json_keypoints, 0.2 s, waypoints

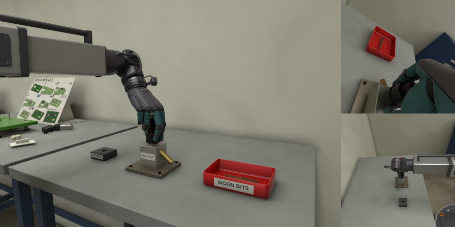R 666 -194 101, -1 0 -100, -36 -93 0, 39, tips 17 21 122, 24 74 123, 6 75 123, -7 28 65, -17 31 57. Base. Camera 133 -586 264, 84 52 -16, 52 -85 -2
{"arm": {"points": [667.3, -195.0, 220.6, 676.6, -167.1, 100.6, 655.5, -221.9, 100.6], "thumb": [17.2, 20.6, 121.8], "index": [24.4, 74.0, 123.2], "middle": [6.2, 74.7, 123.2], "ring": [-7.2, 28.4, 65.1], "little": [-16.7, 31.2, 56.5]}, "base": [0.0, 0.0, 0.000]}

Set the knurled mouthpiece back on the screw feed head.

{"arm": {"points": [666.7, -194.4, 221.4, 660.6, -161.2, 101.4, 670.5, -228.1, 101.5], "thumb": [15.8, 15.9, 121.8], "index": [24.4, 79.1, 123.2], "middle": [6.2, 78.5, 123.2], "ring": [-8.3, 29.4, 70.9], "little": [-17.3, 30.7, 62.7]}, "base": [0.0, -0.1, 0.000]}
